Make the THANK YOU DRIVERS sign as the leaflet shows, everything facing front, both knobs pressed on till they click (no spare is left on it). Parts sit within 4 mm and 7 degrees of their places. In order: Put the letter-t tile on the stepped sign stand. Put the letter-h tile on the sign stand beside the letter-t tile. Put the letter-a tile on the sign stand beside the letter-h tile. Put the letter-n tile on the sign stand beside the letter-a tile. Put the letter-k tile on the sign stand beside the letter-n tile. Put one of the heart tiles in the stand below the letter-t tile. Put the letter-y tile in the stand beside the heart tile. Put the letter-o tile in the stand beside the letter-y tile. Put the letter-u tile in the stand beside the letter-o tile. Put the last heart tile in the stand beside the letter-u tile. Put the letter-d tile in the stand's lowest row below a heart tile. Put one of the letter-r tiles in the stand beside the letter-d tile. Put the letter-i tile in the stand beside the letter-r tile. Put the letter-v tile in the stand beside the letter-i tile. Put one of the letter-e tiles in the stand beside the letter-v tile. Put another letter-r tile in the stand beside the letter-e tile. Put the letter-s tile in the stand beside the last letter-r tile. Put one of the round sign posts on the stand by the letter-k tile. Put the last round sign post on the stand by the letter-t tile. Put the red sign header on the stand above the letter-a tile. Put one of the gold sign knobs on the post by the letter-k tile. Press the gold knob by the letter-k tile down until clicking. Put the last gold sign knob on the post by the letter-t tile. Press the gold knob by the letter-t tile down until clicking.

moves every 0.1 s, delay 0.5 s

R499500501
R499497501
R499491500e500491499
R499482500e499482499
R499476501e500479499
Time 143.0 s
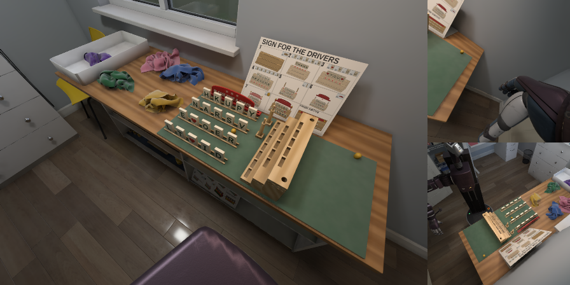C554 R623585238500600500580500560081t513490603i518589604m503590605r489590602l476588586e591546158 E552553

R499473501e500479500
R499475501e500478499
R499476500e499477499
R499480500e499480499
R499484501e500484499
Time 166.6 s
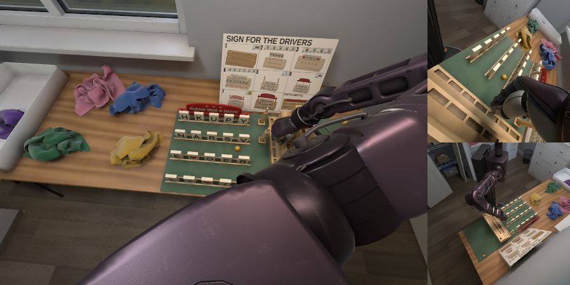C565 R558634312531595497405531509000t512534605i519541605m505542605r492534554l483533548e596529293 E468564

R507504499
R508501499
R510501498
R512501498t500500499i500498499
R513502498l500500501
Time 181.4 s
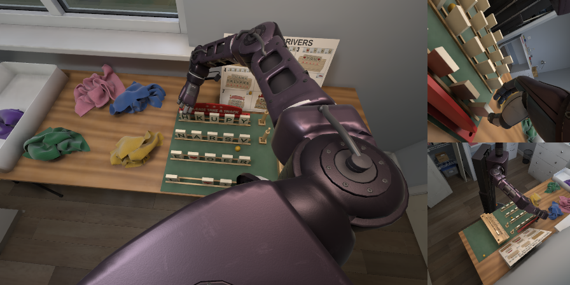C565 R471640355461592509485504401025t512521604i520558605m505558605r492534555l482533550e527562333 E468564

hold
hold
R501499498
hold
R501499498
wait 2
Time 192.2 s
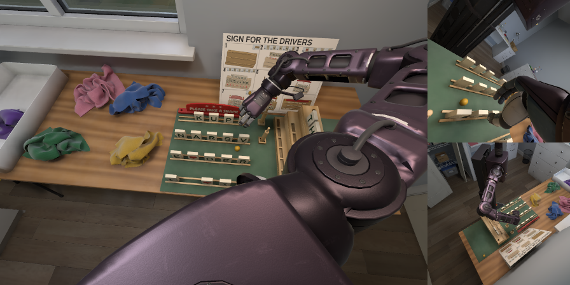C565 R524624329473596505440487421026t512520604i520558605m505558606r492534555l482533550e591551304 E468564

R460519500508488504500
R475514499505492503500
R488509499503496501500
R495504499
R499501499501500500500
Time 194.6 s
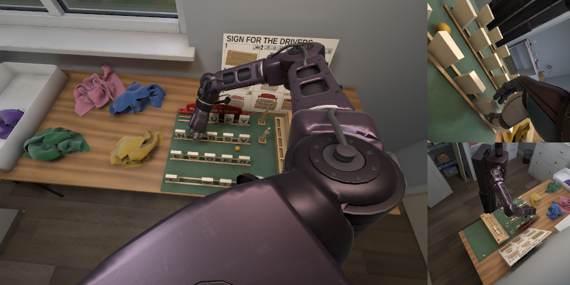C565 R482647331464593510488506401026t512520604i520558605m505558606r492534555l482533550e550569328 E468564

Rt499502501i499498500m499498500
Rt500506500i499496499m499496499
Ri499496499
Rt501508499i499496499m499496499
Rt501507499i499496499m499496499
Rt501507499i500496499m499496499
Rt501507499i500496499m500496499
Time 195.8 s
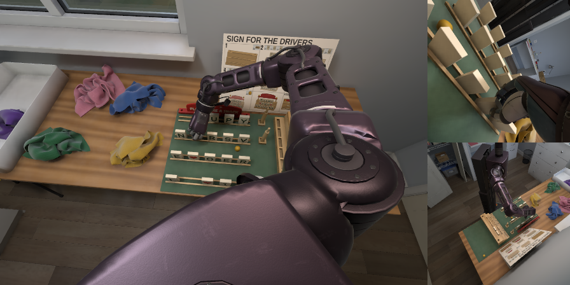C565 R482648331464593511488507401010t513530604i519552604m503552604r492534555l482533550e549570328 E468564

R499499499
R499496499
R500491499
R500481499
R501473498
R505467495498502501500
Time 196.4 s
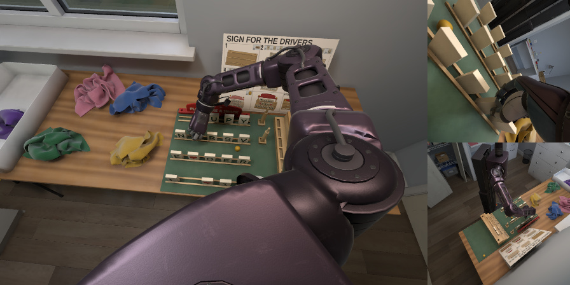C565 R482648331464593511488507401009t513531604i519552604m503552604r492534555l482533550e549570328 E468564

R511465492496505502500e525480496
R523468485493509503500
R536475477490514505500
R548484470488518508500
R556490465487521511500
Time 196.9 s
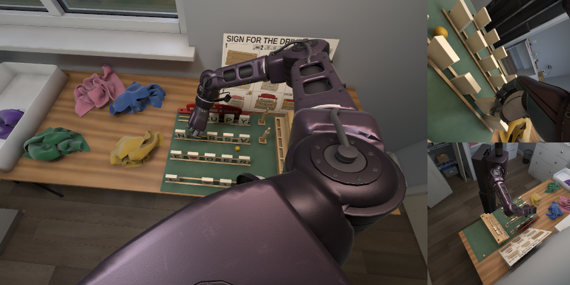C565 R483641331464593511488507401008t513531605i519552604m503552604r492534555l482533550e552566329 E468564

R560493465489523511500
R562493468492524509500
R561492475497526504500
R562491483501529498500e536464432
R563490491504531491500e526463430
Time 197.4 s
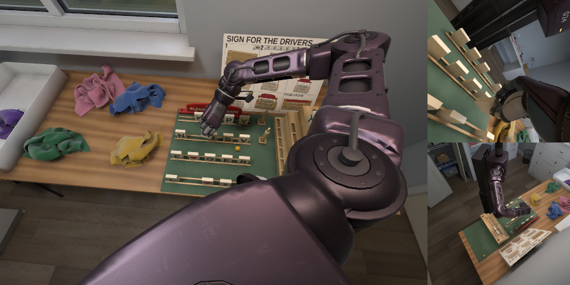C565 R497627322458590506468492406008t513531605i519552604m503552604r492534555l482533550e574558319 E468564

R563489496505532486500e516463431
R563488499504532483500e505460441
R563488501503533481500e497460452
R561490502501532481500
R558492503500530482500
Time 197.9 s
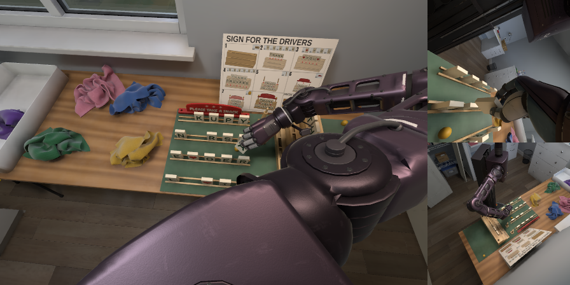C565 R529623308453586520430479431008t513531605i519552604m503552604r492534555l482533550e601543287 E468564

R548496503499525485500
R536499503499519489500
R521502502499511493500
R509504501499505496500
hold
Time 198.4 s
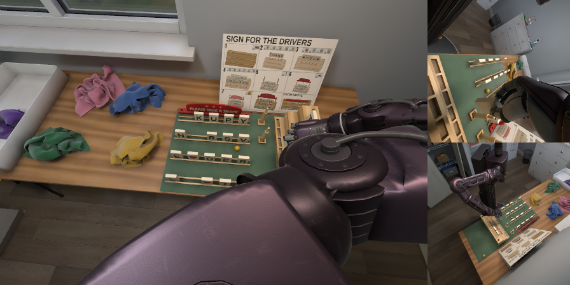C565 R565617307500591541402508483008t513531605i519552604m503552604r492534555l482533550e603523258 E468564

hold
R498500500
hold
hold
hold
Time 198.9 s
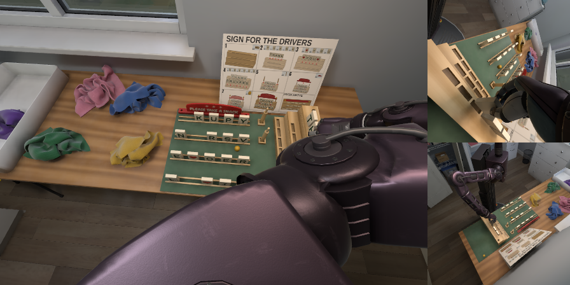C565 R583617308527590535404525511008t513531605i519552604m503552604r492534555l482533550e600515258 E468564

R498500501
R497500502
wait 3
R500505501502500498500
R502510501503499497500
R501509501503499498500
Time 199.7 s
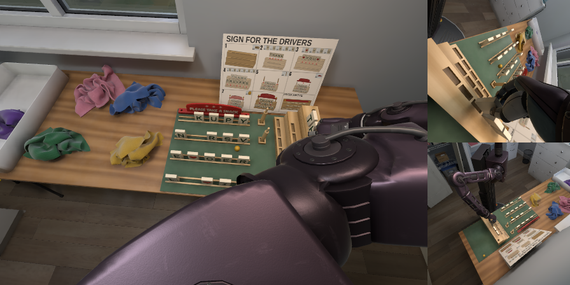C565 R583617308528590535404525512008t513531605i519552604m503552604r492534555l482533550e600515258 E468564

R500505501
R497502500
R496501499
R497501499499500501500
R499501499499500503500
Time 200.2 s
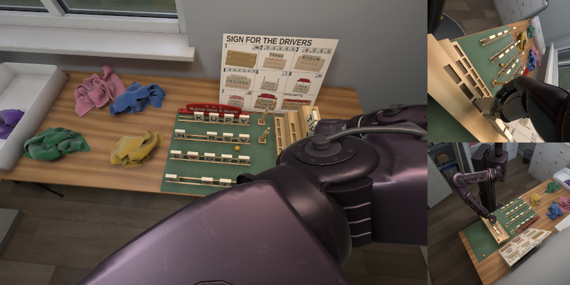C565 R583620309529588537404527512008t513531605i519552604m503552604r492534555l482533550e601517259 E468564

R503502501498500508500
R506503502496500511500
R506505503496500511500
R505506503498500510500
R502504502499500506500
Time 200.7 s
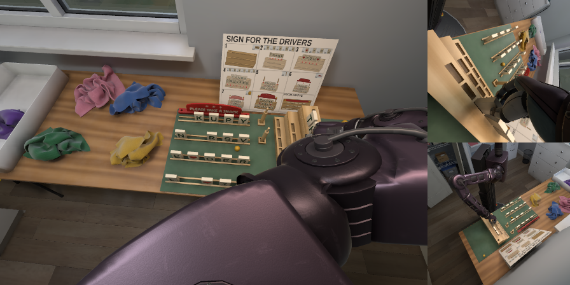C565 R583621308529588538404527511008t513531605i519552604m503552604r492534555l482533550e601519259 E468564

hold
hold
hold
Rt500506498i500497499m500498499
R499499500t500502500i500499500m500499500
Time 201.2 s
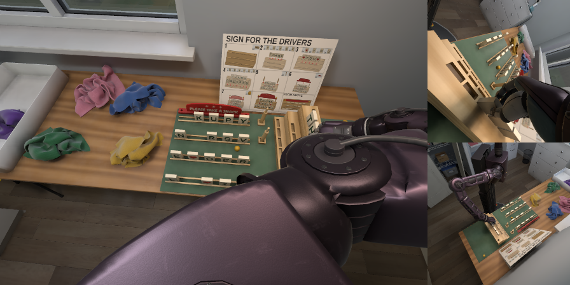C565 R585624309514593534401511511008t513531605i519552604m503552604r492534555l482533550e604527254 E468564

R499496500t500499500i500501500m500501500
R498491500t500497500i500503500m500503500
R494485501500498500500t500495500i500505500m500505500
R488482502500495501500t500490500i500508501m501507501
R477486504501489503500t500492500i501505501m502504501
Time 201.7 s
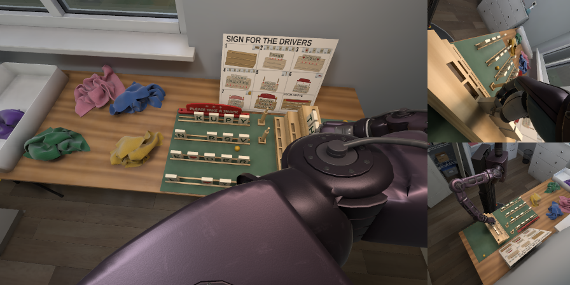C565 R586624309512594533401509510008t513531605i519552604m503552604r492534555l482533550e604528254 E468564

R464494507501483505500i501501501
R450505510501476507500e505519526
R440514512501471509500e505528540
R437518513500469509500e500532553
R434519514499468509500
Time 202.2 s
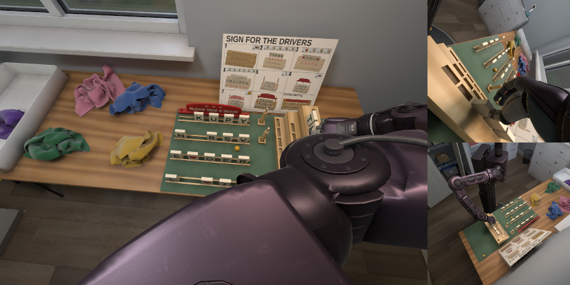C565 R584619310510594534401508507019t513525605i519557604m503557604r492534555l482533550e603524253 E468564

R434519514498468509500
R434519514498468509500
R434520513497468508500
R433519514496468507500
R433516514498472504500
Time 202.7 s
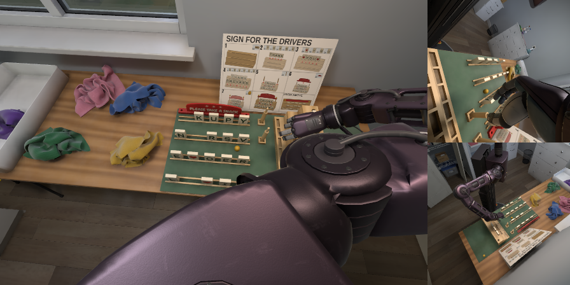C565 R557622315483593534407496464026t513520605i520558605m505559605r492534555l482533550e604533271 E468564

R432514513501476501500e442530550
R430510512505480497500
R430507512508484494500
R430506511511487493500
R434505510513489494500
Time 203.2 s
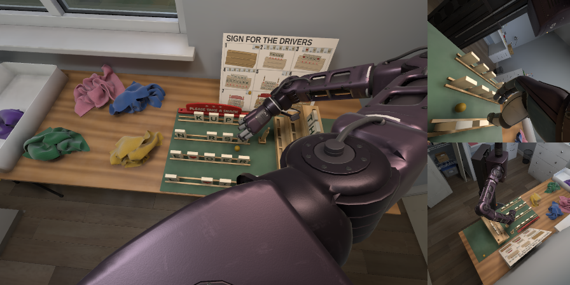C565 R525631321457589513440482422026t513520605i520558605m505559605r492534555l482533550e590554305 E468564

R444505508512491496500
R457506506510494497500
R473507504507496498500
R487505502
R496503499501499500500
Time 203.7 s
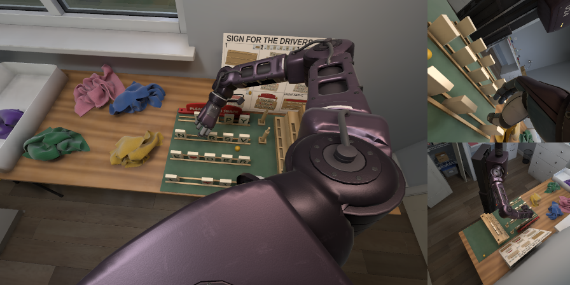C565 R486638329459591501477491403026t513520605i520558605m505559605r492534555l482533550e557565327 E468564

hold
hold
R499499499
R499500499
R500503499
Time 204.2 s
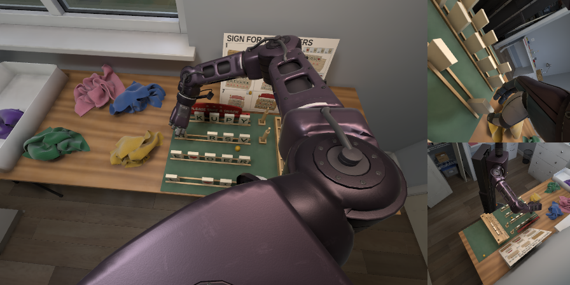C565 R467641333463592510487506401026t513520605i520558605m505559605r492534555l482533550e537567331 E468564

R501507499501500500500
R500511499
R500513498
R500511498500500499500
R500508499
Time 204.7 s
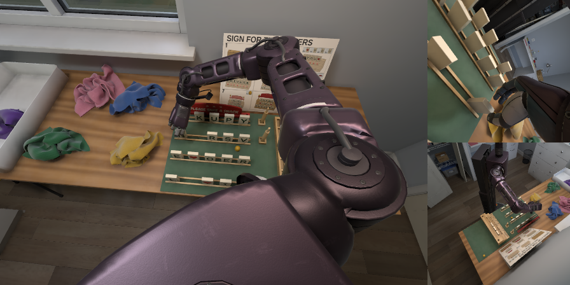C565 R466642333463592510488506401026t513520605i520558605m505559605r492534555l482533550e536567331 E468564

R500504499
hold
R500500499
hold
hold
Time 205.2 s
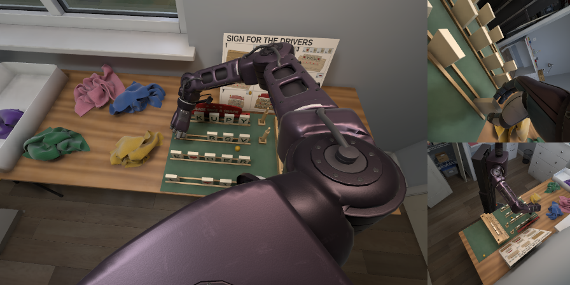C565 R466647333464593511488507401026t513520605i520558605m505559605r492534555l482533550e535570331 E468564

hold
R500499498
hold
R500499498
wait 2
Rt500505500i499498500m499498500
Rt500507499i499496499m499496498
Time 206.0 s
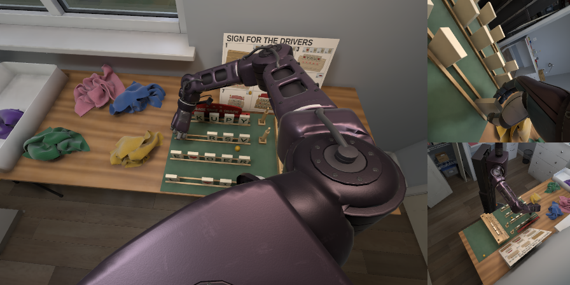C565 R467648332464593511488507401026t513520605i520558605m505559605r492534555l482533550e535571330 E468564

Rt500507499i499496499
Rt501507499i499496499m499496498
Rt501506499i499496499m499496498
Rt501506499i500496499m500496498
Rt501506499i500496499m500496498
Rt500506499i500496499m500496498
Rt500507498m500496498
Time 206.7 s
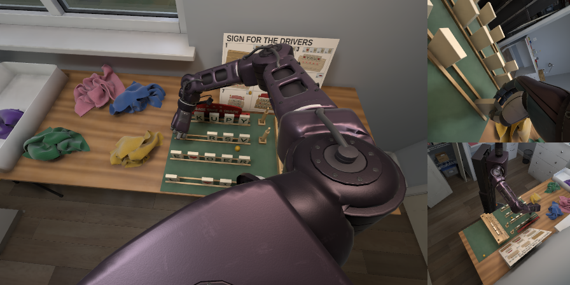C565 R467648332464593511488507401016t513526604i519554604m504555603r492534555l482533550e535571330 E468564

Rt499508498i500496499
hold
hold
R500496499
R501492498
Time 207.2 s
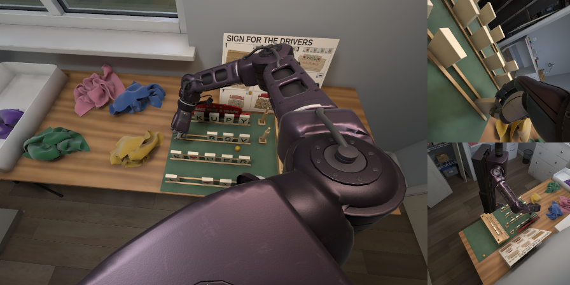C565 R467648332464593511488507401009t513530604i519551604m503551601r492534555l482533550e535571330 E468564

R503485497499501500500
R508480495498503501500
R518477489496506502500
R529476483493510502500
R542477476489515504500e558485488
R551480472487518506500
R555483469487519507500
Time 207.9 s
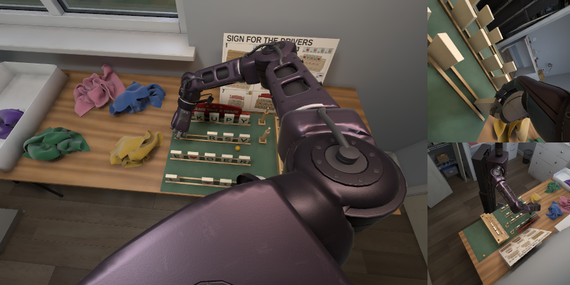C565 R467645332464593511487506401008t513530604i519551604m503551601r492534555l482533550e537569331 E468564

R557483467487520508500
R557483467488519510500
R557484467490519511500
R557484467491519511500
R558484468492520511500
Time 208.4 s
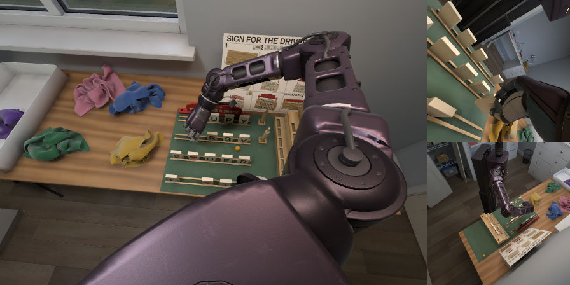C565 R484633322460591506466491406008t513530604i519551604m503551601r492534555l482533550e562562326 E468564

R558484471494521509500e530465443
R558485475498522505500e524466438
R558487481501524496500e517463433
R559489487503526487500e507459435
R559491495504527477500e497454442
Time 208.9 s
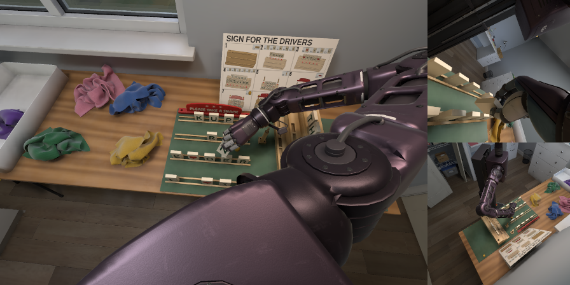C565 R514624305446584506440466427008t513530604i519551604m503551601r492534555l482533550e594551300 E468564

R559493501503529470500
R556495504501528468500
R552497505500526470500
R543500505499521475500
R532503504499516481500
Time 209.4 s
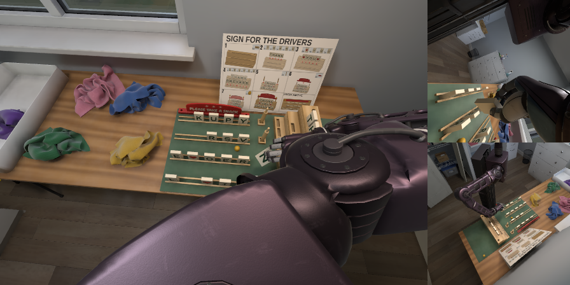C565 R545617294452583527416465459008t513530604i519551604m503551601r492534555l482533550e604531267 E468564

R518505503499509489500
R507505501500504495500
R501503500500501498500
R498501501500500499500
hold
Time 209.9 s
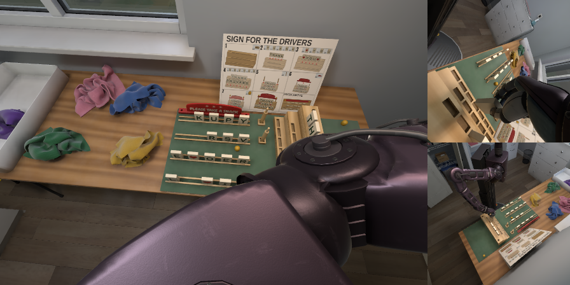C565 R576615295516592537401515504008t513530604i519551604m503551601r492534555l482533550e598511252 E468564

hold
hold
hold
hold
R498500501
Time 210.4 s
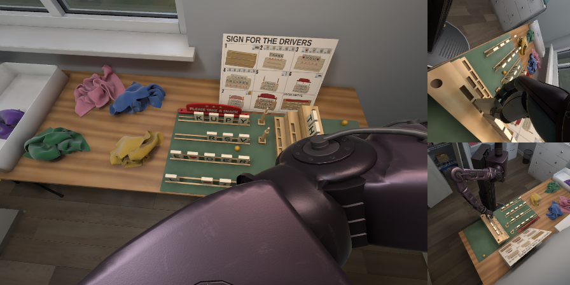C565 R582617296529589534404526512008t513530604i519551604m503551601r492534555l482533550e598511253 E468564

hold
R498500501
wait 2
R499505501502502498500
R500510503504504497500
R500509502
